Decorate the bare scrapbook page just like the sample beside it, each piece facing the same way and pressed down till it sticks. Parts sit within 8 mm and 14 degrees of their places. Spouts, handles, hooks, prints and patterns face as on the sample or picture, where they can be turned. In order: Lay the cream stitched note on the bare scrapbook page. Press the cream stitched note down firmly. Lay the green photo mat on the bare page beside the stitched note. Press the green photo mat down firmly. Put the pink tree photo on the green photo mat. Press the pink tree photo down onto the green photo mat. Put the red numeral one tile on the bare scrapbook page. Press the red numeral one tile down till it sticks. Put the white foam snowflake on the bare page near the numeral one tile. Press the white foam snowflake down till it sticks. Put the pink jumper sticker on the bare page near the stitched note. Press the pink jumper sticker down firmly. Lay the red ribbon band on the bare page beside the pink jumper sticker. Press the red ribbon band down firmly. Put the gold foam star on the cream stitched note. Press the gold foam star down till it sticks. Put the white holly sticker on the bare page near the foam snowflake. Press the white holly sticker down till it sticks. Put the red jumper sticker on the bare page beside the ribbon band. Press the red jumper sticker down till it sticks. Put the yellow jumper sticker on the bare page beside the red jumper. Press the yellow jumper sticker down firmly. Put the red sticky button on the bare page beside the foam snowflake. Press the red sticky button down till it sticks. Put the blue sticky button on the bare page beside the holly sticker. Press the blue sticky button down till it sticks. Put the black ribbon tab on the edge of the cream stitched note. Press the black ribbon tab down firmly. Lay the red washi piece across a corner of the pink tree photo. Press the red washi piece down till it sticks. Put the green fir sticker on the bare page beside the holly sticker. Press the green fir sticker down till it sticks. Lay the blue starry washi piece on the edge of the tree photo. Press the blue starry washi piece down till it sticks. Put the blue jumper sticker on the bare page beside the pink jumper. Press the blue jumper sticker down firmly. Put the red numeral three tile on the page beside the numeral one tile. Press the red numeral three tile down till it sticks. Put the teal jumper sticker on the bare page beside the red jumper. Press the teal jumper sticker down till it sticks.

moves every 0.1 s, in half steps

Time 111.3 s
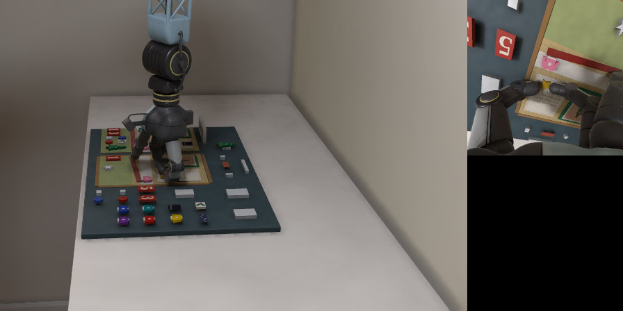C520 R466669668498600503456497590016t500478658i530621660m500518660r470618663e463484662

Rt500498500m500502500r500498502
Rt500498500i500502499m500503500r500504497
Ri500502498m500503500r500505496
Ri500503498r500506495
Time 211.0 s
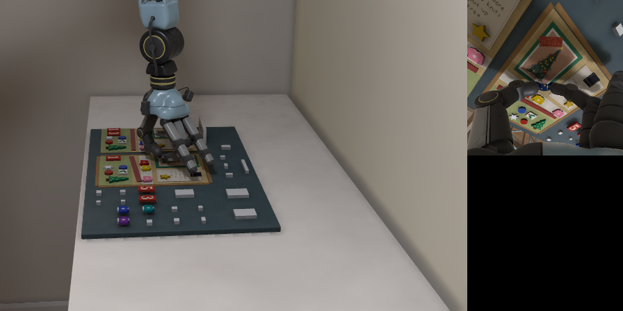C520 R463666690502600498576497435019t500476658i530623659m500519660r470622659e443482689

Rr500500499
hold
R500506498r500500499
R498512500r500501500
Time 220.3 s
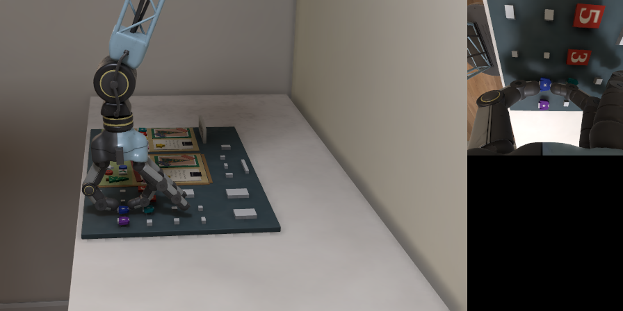C520 R448667618503600500599496514017t500479658i530622659m500519660r470625657e476487619

Rt500498500m500499500
Rt500499499i500501499m500498499r500498502
Rt500501498m500497498r500496503
Rt500501499i500500499r500496504
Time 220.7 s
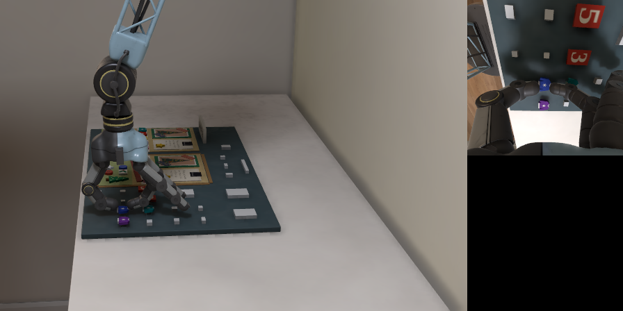C520 R448667618503600501599496514016t500478658i530621660m500518660r470624658e476487619

Rm500498499r500497503
Ri500501499r500497502
Rr500499500
R500496500r500501499
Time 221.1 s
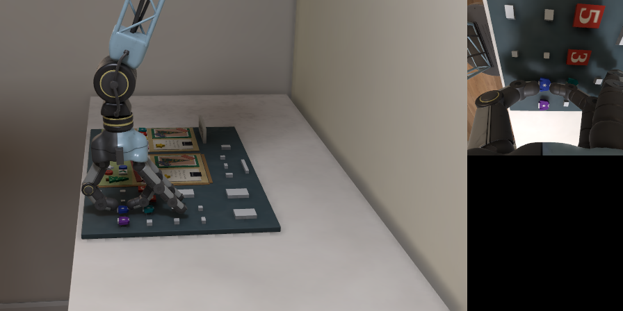C520 R448667618504600501599496514016t500478658i530617664m500518660r470616664e476487619

R500490502
R499482506
R500478516
R505480543
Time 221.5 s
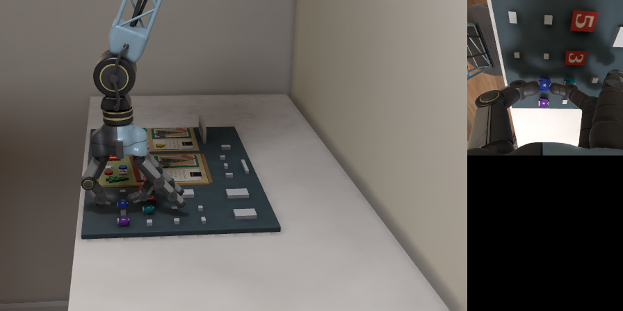C520 R448665619504600501599496514016t500478658i530617663m500518660r470618663e476483621

R510488568
R511494588498500502500
R512498598
R510500602
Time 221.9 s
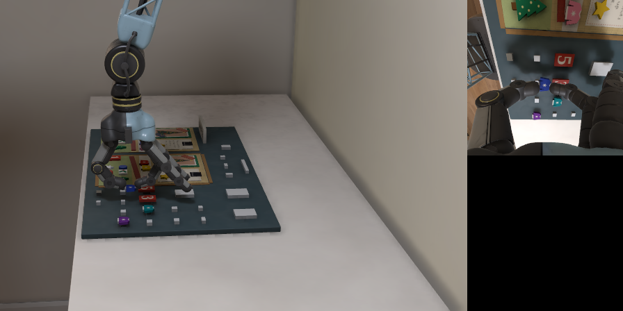C520 R450662637503600500599497514016t500478658i530618663m500518660r470618663e471480639

R512500602
R512500602
R512500600
R511504594
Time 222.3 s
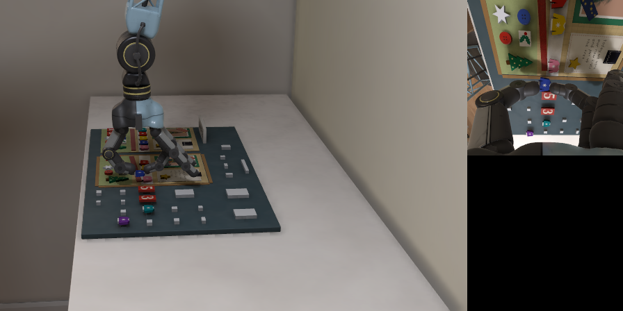C520 R452662657503600500599497514016t500478658i530618663m500518660r470618663e463479659

R508510582
R505516555
R504518531
R503512512
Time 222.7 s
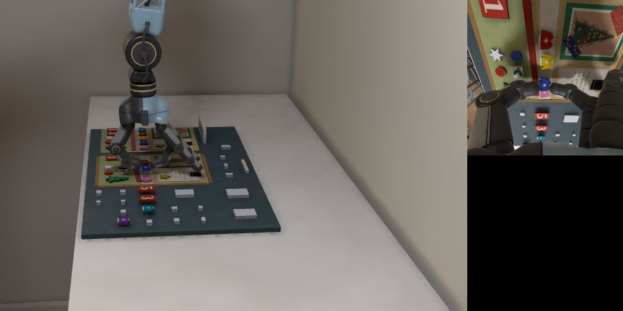C520 R454666673503600500599497514016t500478658i530618663m500518660r470618663e457481671

hold
hold
R500500500
R502506500
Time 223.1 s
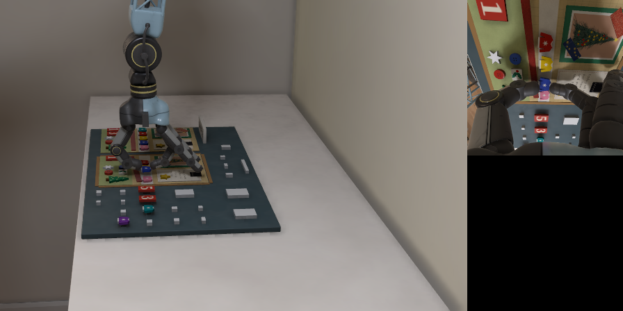C520 R454666673503600500599497514016t500478658i530618663m500518660r470618663e457482671

R502512500
R502512500
R500510500t500501500i500503498
R500506498i500501499m500499500r500501499
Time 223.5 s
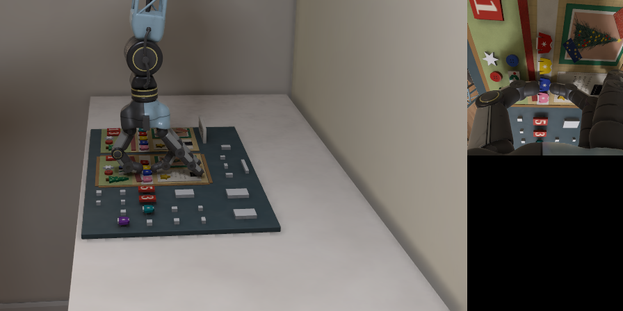C520 R455668673503600500599497514016t500478658i530618663m500518660r470618663e458484671

Rt500499500i500499500m500501500r500501500
R500500500i500499501
Rt500498500i500498502m500502500r500501499
Rt500497500i500502499m500504500r500503497
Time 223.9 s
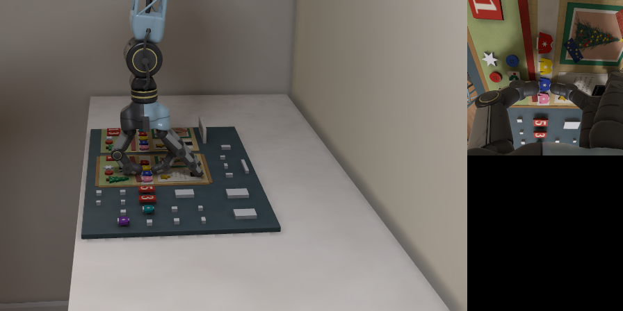C520 R455669673503600500599497514018t500478658i530618663m500519660r470617663e458484671

Rt500498500i500504496r500505496
Ri500506495r500505495
Ri500505496r500504496
Ri500505496
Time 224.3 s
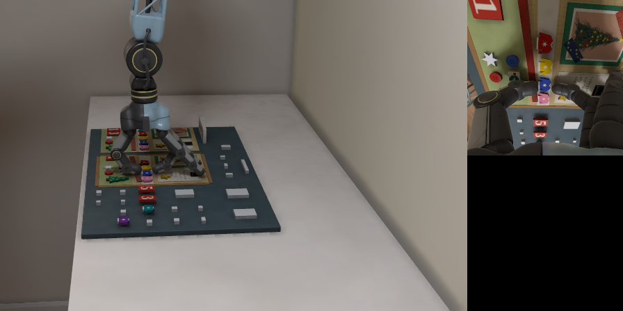C520 R455669673503600500599497514023t500476658i530621660m500522660r470621661e458484671

Ri500504497r500503497
Rr500503497
Rr500503497
Rr500503497
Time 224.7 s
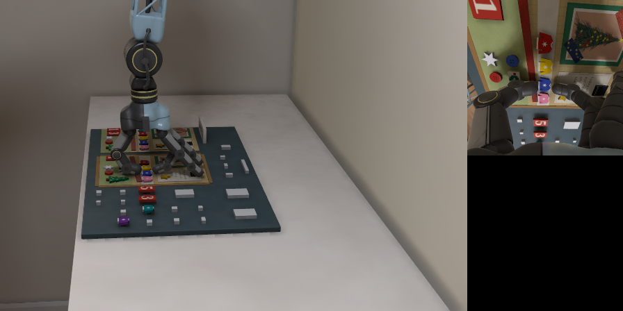C520 R455669673503600500599497514023t500475658i530624658m500522660r470618663e458484671

R500494500r500503497
R500490500t500502500m500498500r500508493
R498490500502500496500t500505500m500495500r500508493
R496492498503500494500t500505500m500495500
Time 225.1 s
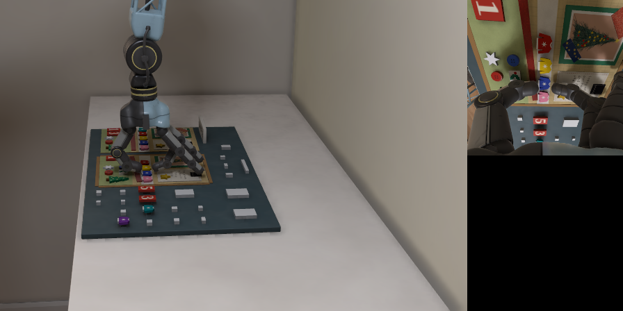C520 R455667673504600501599496514020t500477658i530624657m500520660r470620661e458483670

R498496498500500496500t500504500m500495500
R500500500t500504500m500495500
R498504500m500495500
Rt500504500m500495500
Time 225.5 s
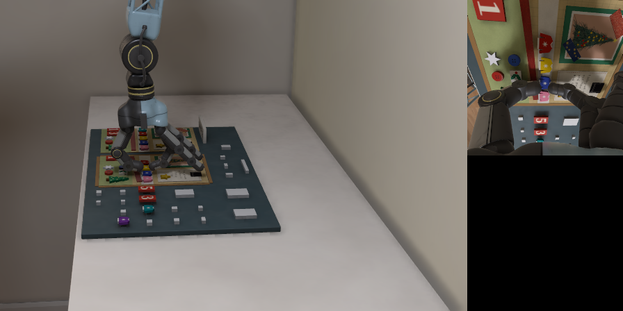C520 R454667673506600501599494514011t500481658i530624657m500515660r470621660e458483671

R500502500t500504500m500495500
R500502500t500504500m500495500
R500504500t500505499m500495499
R500504500t500505499
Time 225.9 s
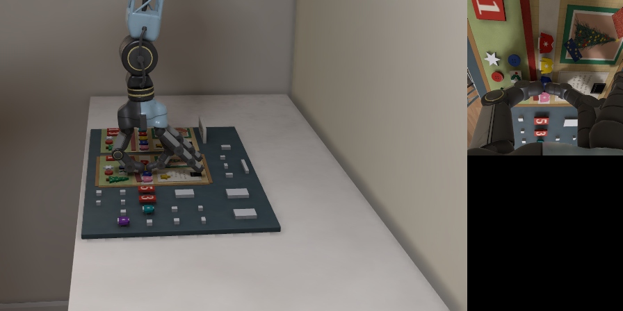C520 R454668673506600501599494514001t500485659i530624657m500509660r470621660e458484671

R500508500t500505500m500498500
R500514500t500500499m500499499
R500520500i500498502m500498499r500502498
R500526500t500499500i500497503
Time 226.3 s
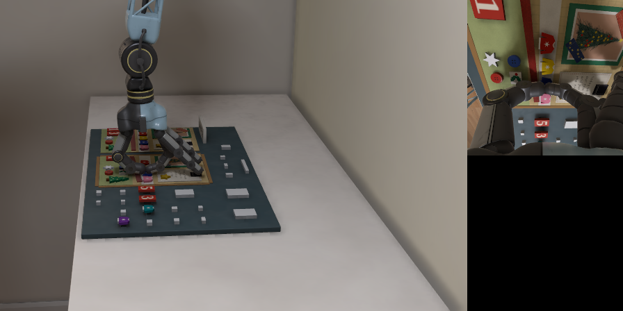C520 R454669673506600501599494514000t500488657i530624657m500508659r470621660e458485671

R500524500
Rr500502498
Ri500499500
hold
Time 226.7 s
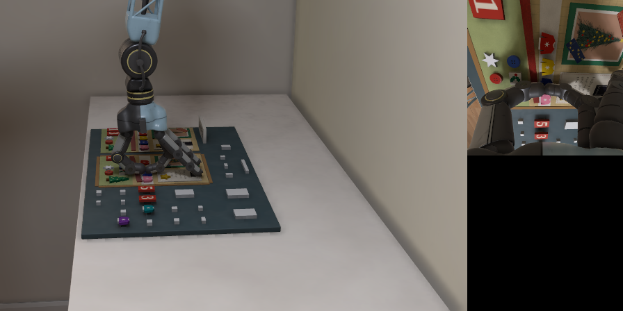C520 R454669673506600501599494514000t500488654i530621660m500508657r470619662e458485671

R500520500i500501499r500505496
R502506500t500499503i500502498m500500502
R502488498t500497504i500503498m500504503
R504474486t500493503m500510502r500504496
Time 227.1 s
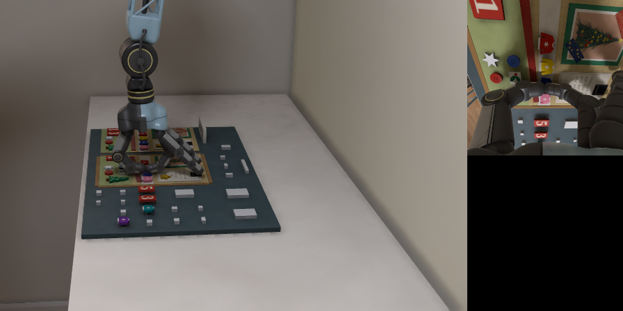C520 R454669673506600501599494514000t500487656i530622659m500508659r470621660e458484671

R504466470t500490501i500502499m500512501
R505472440t500488501m500513500r500504497
R513482413t500487500m500512500r500505496
R513492397t500489500i500501499m500510500r500503497
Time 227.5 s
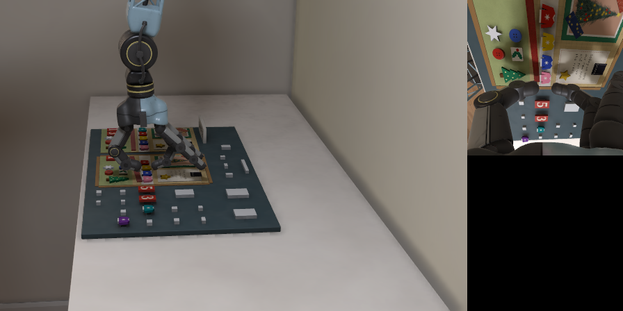C520 R455663664506600501599494515021t500477658i530623658m500522660r470623659e463479660

R511498393t500493500i500502498
R511502399r500501499
R510504406
R509508431500500500500
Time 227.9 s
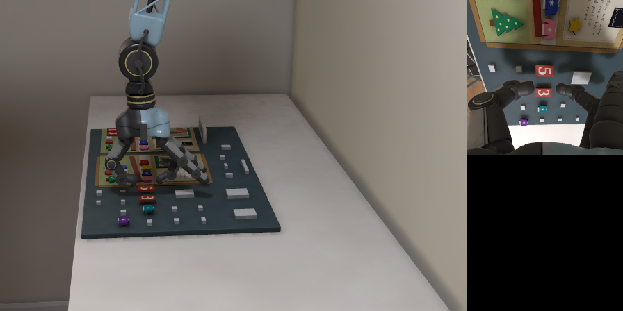C520 R458663639506600501599494515038t500468658i530623659m500529660r470623659e471479639

R506512454
R502508480r500502498
R500502496
R500500500
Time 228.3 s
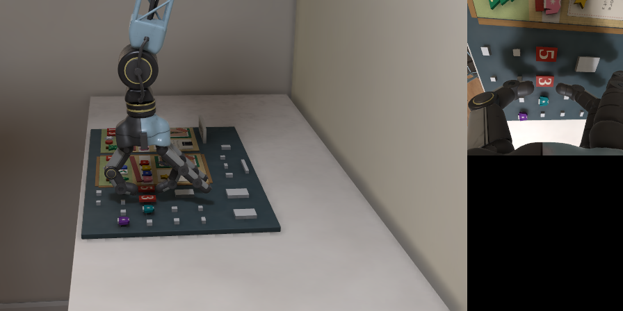C520 R459664633506600501599494515038t500468658i530623659m500530660r470623658e473481633

hold
hold
R500506500
R502512502
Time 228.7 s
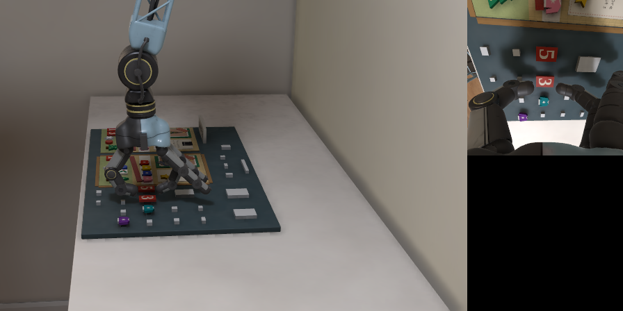C520 R459665633506600501599494514038t500468658i530623659m500530660r470623659e473482633

R502516500
R500514500
R498508500
hold
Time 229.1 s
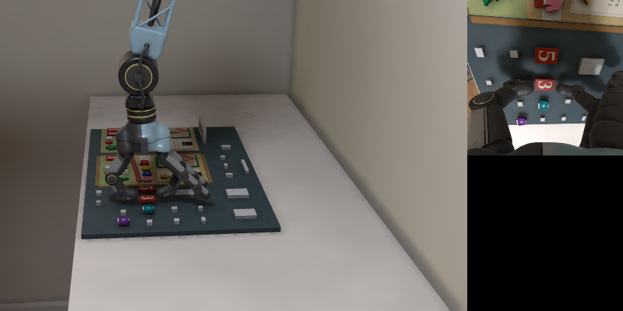C520 R459668633506600501599494514038t500468658i530623659m500530660r470623659e474485633

hold
Rt500504500i500502498m500496500r500502498
Rt500506500m500495500
Rt500505500m500495500
Rt500504500m500495500
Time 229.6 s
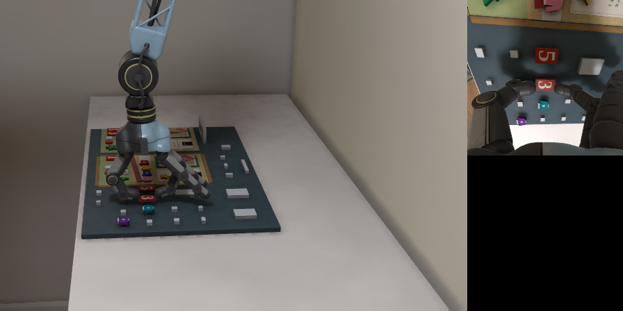C520 R459668633506600501599494514029t500472658i530622659m500525660r470622659e474485633

Rt500499500m500495500
Rm500499499
Ri500502498r500501499
Ri500501499m500500499
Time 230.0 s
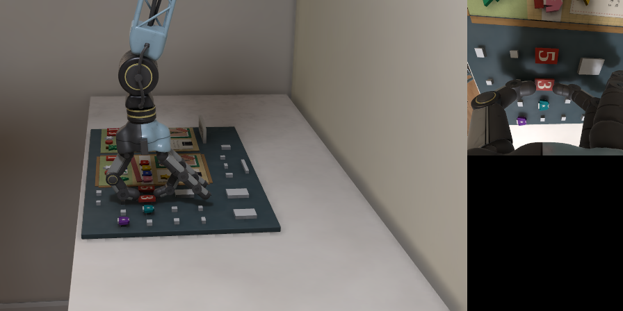C520 R459668633506600501599494514028t500472658i530622660m500523659r470621660e474485633

Rt500501499m500499500r500501499
Ri500501499r500501499
Rt500501500i500504496m500500501r500504496
R500498500i500503497m500499500r500503497
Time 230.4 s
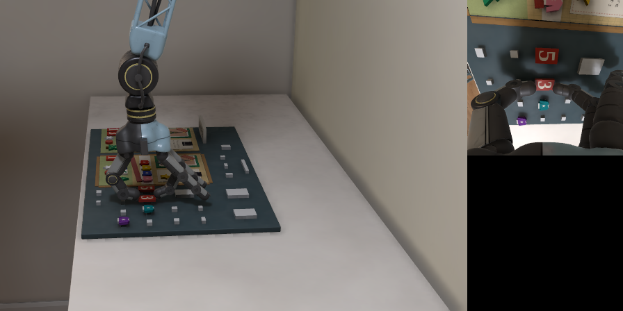C520 R459668633506600501599494514028t500472658i530620661m500524660r470620661e474485633

R500494500t500501500i500503497
R498488504i500502498r500502498
R495480509
R486478529
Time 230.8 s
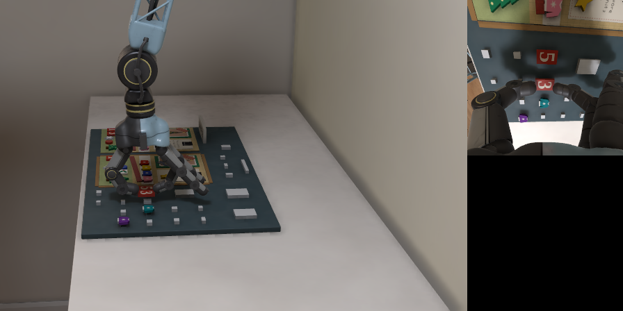C520 R458664634506600501599494514028t500472658i530619662m500524660r470619662e473482634

R473482559
R461490584
R456496597
R454500599
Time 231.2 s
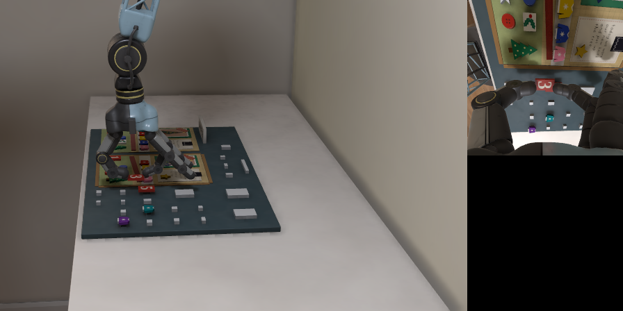C520 R450662653506600501599494514028t500472658i530618663m500524660r470618663e467480650

R453500599
R453500601
R451500601
R452502597
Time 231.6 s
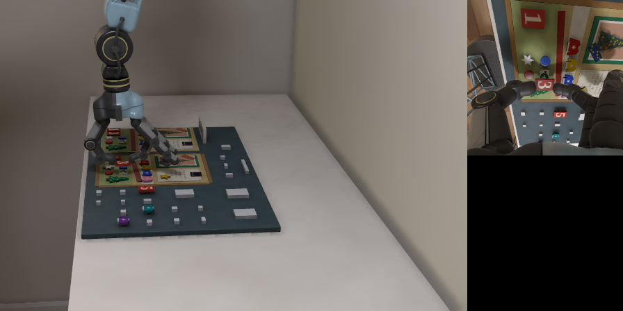C520 R439663675506600501599494514028t500472658i530618663m500524660r470618663e456480673

R456504593
R466510576
R476518549t500501500
R489518525
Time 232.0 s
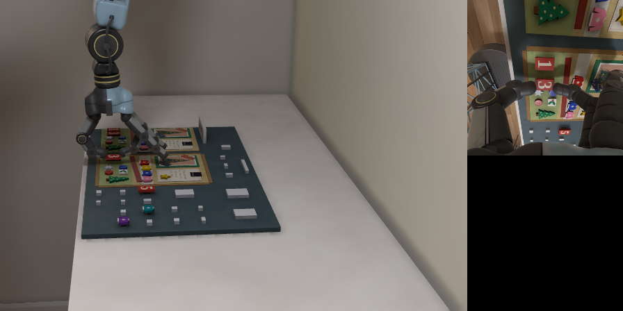C520 R433665689506600501599494514028t500472658i530618663m500524660r470618663e444481688

R497510508
hold
hold
R500504500
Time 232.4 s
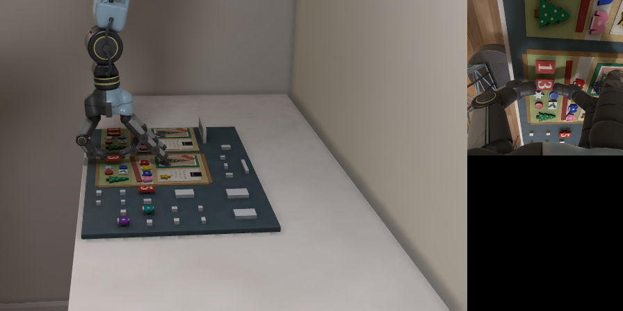C520 R433666690506600501599494514028t500472658i530618663m500524660r470618663e444483689

R502510500
R502514500
R500512500i500503498r500503498
Ri500501499m500499500r500501499
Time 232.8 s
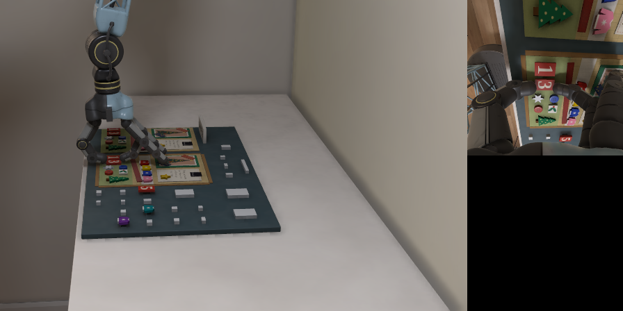C520 R433669690506600501599494514028t500472658i530619662m500524660r470619662e444485689

Rt500499500i500499500m500501500r500499500
Ri500499501r500499501
Rt500498500m500502500r500497502
Rt500497500i500503498m500504500r500503498
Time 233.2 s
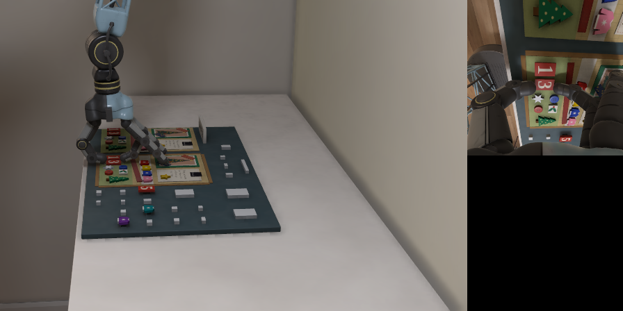C520 R433669690506600501599494514030t500472658i530619662m500525660r470618663e444485689

Rt500498500i500504497r500505496
Ri500504496r500506495
Ri500504497r500503497
Rr500502498
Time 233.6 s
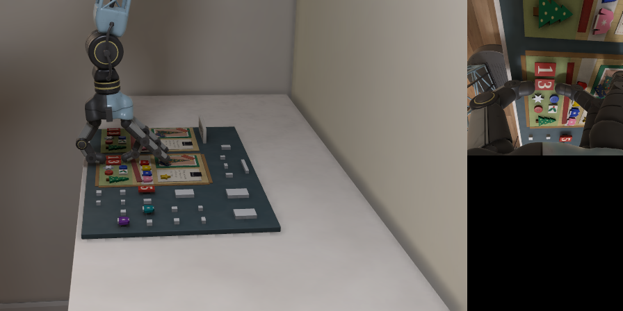C520 R433669690506600501599494514035t500470658i530624658m500528660r470622660e444485689

Rr500503497
hold
Ri500501499
Rr500504496
hold
Ri500502498r500504496
R500496500r500503497
R500490500t500502500m500498500
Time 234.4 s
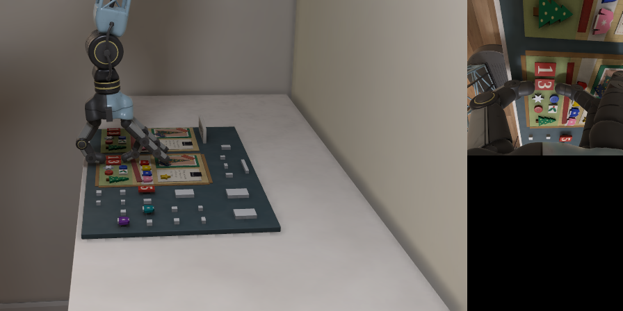C520 R433669690506600501599494514035t500469658i530623659m500528660r470622660e444485689

R498488500500500498500t500506500i500502498m500494500
R498490500500500496500t500509500m500491500
R498496500t500511500m500489500
R500502500m500494500
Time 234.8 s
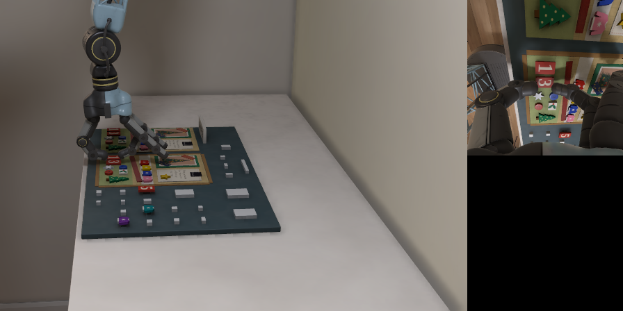C520 R433667690508600501599492514019t500477658i530622659m500520661r470621660e443483690

Rt500501500m500496500
R500502500t500501499
R500502500t500498499m500499499
R500504500t500499499i500502498m500498499r500503497
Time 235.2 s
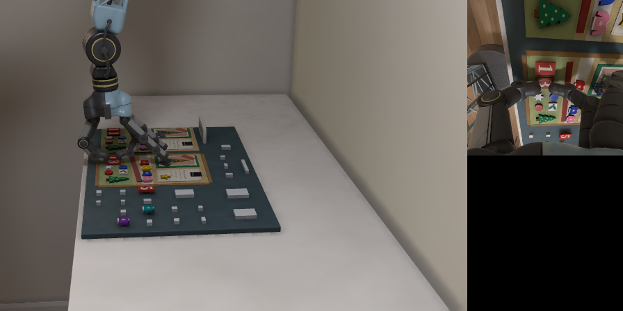C520 R433667690508600501599492514013t500480658i530622659m500516661r470621660e443484690

Rt500501500i500503497m500499500r500504496
R500504498t500501500i500502498m500499500r500504497
R498508498i500502498r500503497
R498514500t500502500i500505496m500501500r500504496
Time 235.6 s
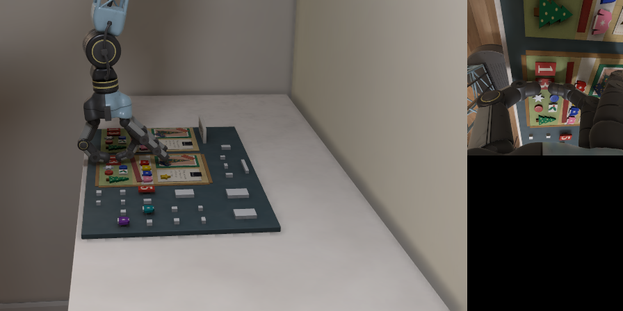C520 R433668690508600501599492514011t500481657i530621661m500515660r470622659e444485690

R498520500t500502501
R500524500i500503497
R502524500m500500501
Rt500497503i500498501r500499501
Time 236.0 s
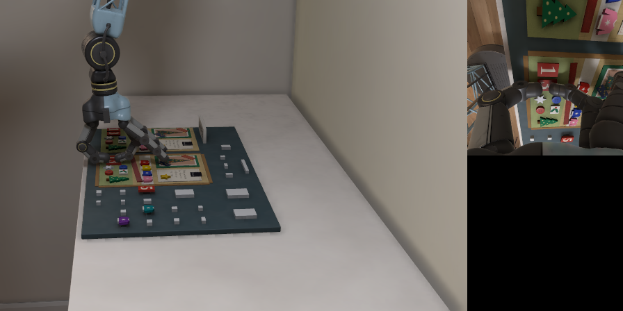C520 R432669690507600501599493515009t500483654i530624657m500516658r470625657e444486690

Ri500498502r500497503
Ri500498502
R504518500t500497504i500498502m500500502r500497502
R504504500i500499501m500501502r500499501
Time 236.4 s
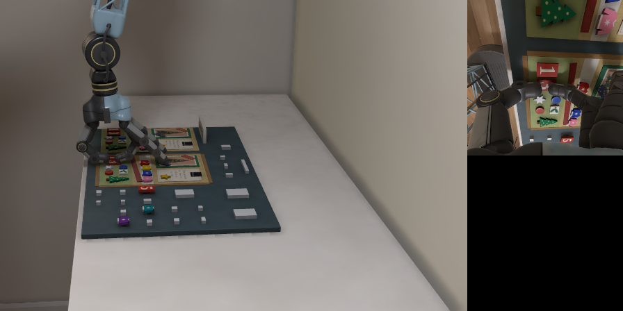C520 R432670690507600501599492515010t500482653i530622659m500515657r470622660e444486690

R504488499t500496504i500501499m500504502r500502498
R507474489t500493504i500503497m500508502r500503497
R511464473t500494502r500503498
R523470444
